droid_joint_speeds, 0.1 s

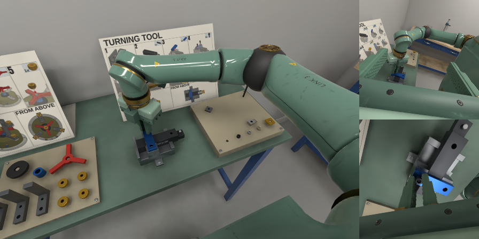R joints 85 18 -88 91 -134 109 89, 466 -45 65, -1 -1 -100, -77 -63 1, 12. L joints 33 56 1 113 -66 86 -65, 393 228 355, 5 -100 -7, -99 -5 12, 110. Torso joints 366. Base. Head -21 50. Camera 128 -27 489, 60 -23 -76, -36 -93 0

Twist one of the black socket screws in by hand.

[-0.22, -0.02, 0.28, 0.00, -0.37, 0.31, 1.87, 1.00, 0.00, 0.00, 0.00, 0.00, 0.00, 0.00, 0.00, 0.00, 0.000, 0.000, 0.000, 0.00, 0.00, 0.00]
